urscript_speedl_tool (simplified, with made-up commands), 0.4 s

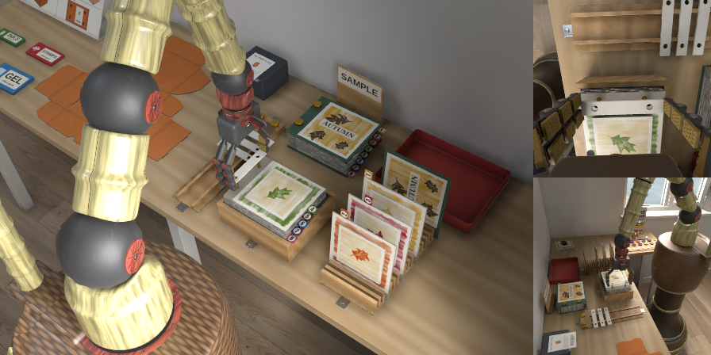R -137 1168 1071, 0 100 0, 62 0 79, 119. Base. Camera 2075, -6 75 66, 100 8 0

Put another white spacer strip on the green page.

speedl(in_tool([0.003, 0.000, 0.021, 0.00, 0.00, 0.00]), a=5)
rq_move(44)
set_base([0.000, 0.000, 0.000])
